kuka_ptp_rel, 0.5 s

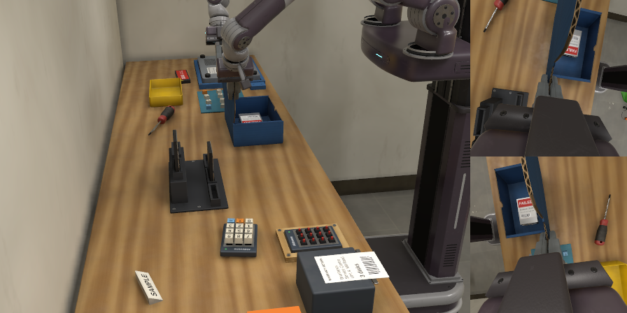R joints 6 58 11 54 -147 -64 64, 601 -138 1002, 0 50 -87, 100 4 3, 7. L joints 6 61 1 67 -144 -59 64, 591 132 996, 1 -50 -87, -100 -2 0, 7. Torso joints 789. Base. Camera 715 1567 1496, -8 -90 -44, -100 10 -2

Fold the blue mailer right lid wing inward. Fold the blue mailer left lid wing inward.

R: PTP_REL {A1 0.39, A2 -7.95, A3 5.44, A4 9.19, A5 5.72, A6 9.96, A7 0.01}
R: GRIP(6.0)
L: PTP_REL {A1 -0.05, A2 -6.90, A3 3.93, A4 9.47, A5 6.40, A6 10.22, A7 -0.43}
L: GRIP(6.4)
